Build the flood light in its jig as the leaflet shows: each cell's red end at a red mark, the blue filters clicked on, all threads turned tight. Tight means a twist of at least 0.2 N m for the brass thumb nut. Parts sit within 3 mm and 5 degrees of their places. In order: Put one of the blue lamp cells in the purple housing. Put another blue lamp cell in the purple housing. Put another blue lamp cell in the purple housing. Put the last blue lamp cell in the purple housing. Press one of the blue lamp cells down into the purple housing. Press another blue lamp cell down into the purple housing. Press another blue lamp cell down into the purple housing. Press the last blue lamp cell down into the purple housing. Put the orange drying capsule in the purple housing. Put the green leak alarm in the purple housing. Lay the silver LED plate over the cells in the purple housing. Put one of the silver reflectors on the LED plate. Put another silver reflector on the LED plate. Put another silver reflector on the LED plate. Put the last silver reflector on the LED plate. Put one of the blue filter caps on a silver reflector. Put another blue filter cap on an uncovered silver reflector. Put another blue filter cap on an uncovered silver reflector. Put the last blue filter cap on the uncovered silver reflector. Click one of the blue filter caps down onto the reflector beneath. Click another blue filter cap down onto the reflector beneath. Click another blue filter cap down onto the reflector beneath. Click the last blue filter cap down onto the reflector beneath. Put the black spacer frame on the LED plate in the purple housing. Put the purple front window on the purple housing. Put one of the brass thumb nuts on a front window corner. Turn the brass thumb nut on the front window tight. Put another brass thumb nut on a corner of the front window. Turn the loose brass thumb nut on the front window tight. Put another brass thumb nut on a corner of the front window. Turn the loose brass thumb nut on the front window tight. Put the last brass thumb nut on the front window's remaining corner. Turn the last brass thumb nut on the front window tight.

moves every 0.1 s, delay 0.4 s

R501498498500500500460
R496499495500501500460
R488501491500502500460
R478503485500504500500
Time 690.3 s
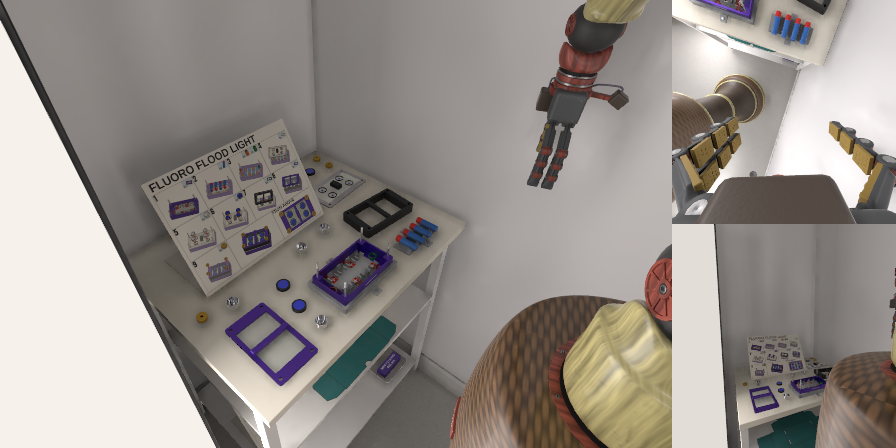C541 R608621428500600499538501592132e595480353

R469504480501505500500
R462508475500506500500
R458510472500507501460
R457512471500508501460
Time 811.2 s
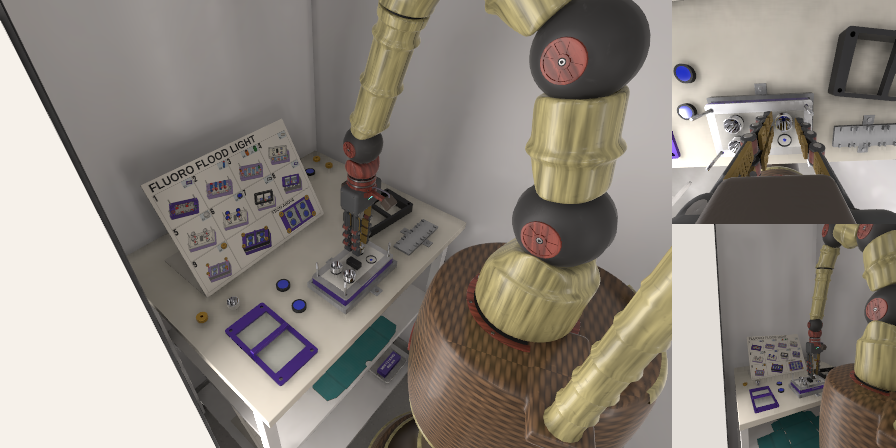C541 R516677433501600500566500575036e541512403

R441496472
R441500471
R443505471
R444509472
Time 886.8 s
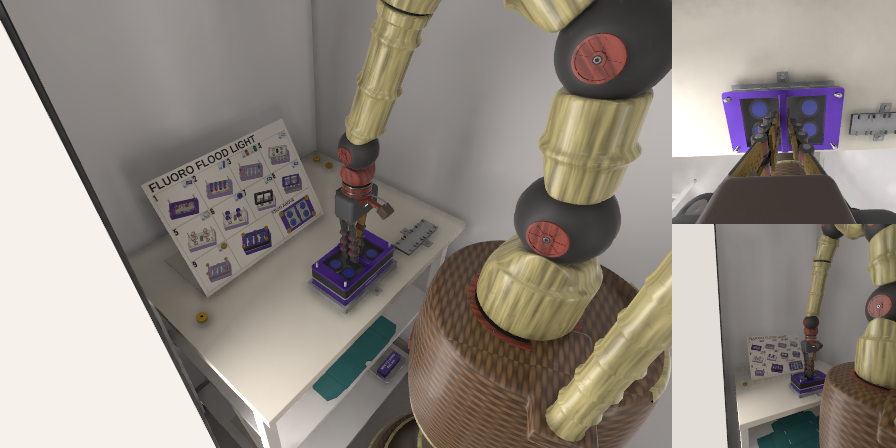C541 R512674421500600499567500575019e541509394

R463488486500481500500
R451493482500475500500
R446495479500472500500
R445497478499471500500
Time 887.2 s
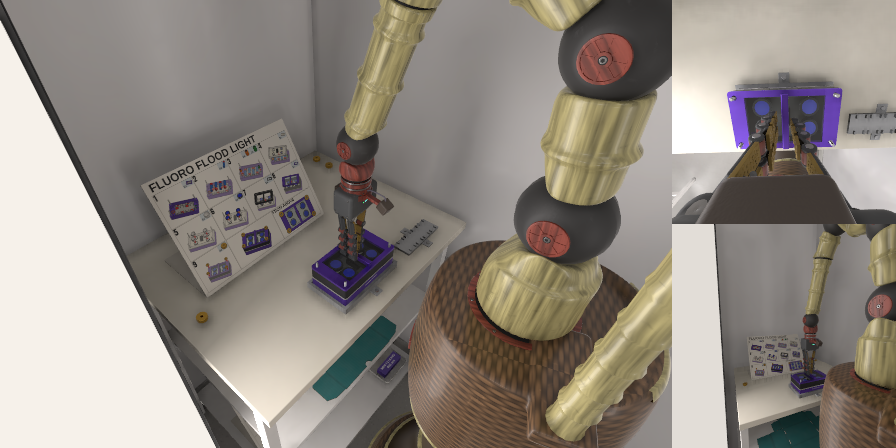C541 R512671421500600499566500575020e543506392

R445500478499471501500
R446505479499471501500
R446508480499471501500
R446510480499472501500
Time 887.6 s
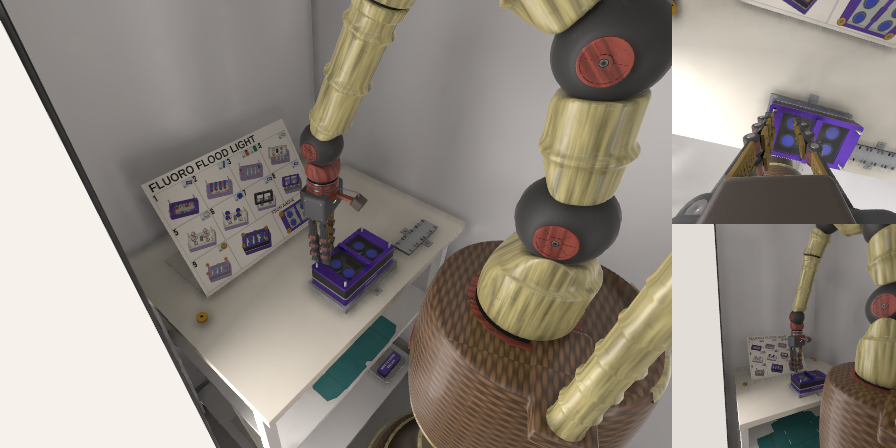C541 R492667414501600500536499593035e535507386

R446511480499472502500
R446511480499472502500
R448512481499472501500
R450512482500473501500
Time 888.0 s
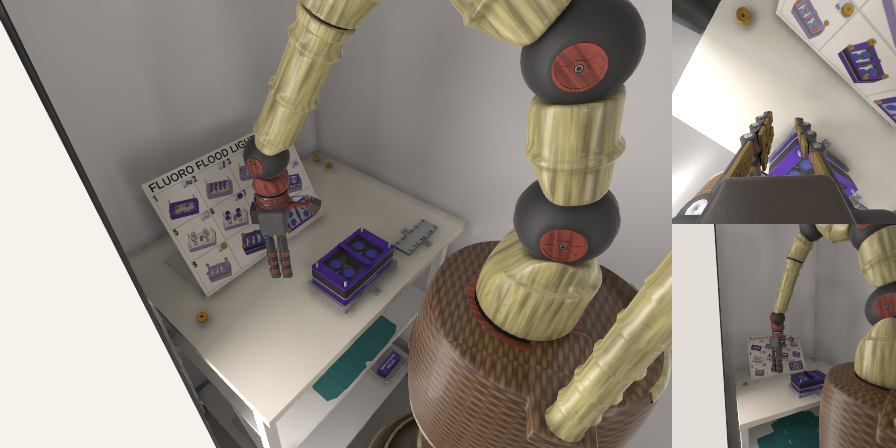C541 R469669405502600500494500600035e521513382

R453513483500475502500
R461512486499479502500
R469511489499483501500
R481512494500489501500
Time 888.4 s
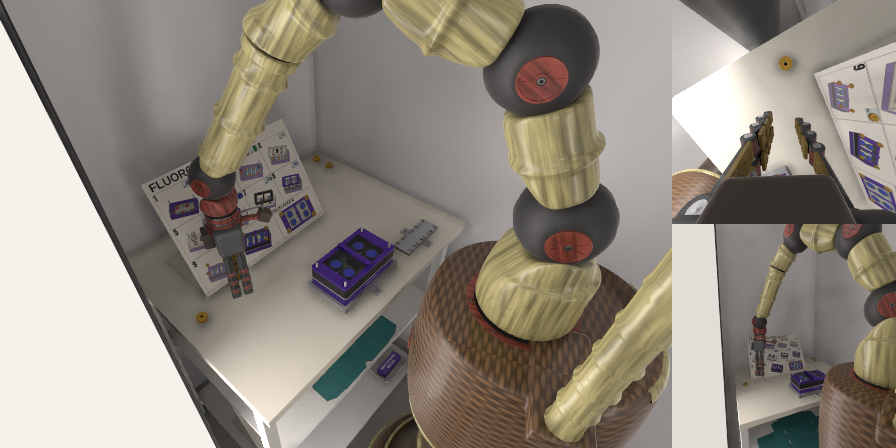C541 R445674396502600500454501589035e507523378

R491513497500494502500
R498511499
R501508500
R501504501
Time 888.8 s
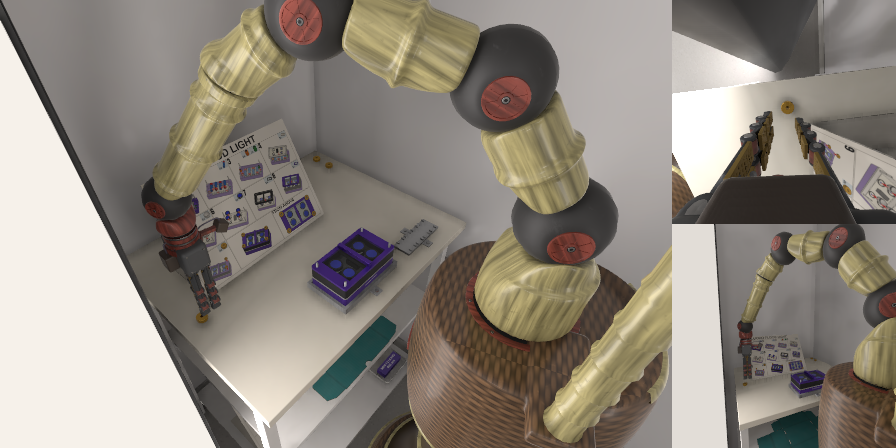C541 R427680389502600500429502570035e496533374

R501502501
hold
hold
hold
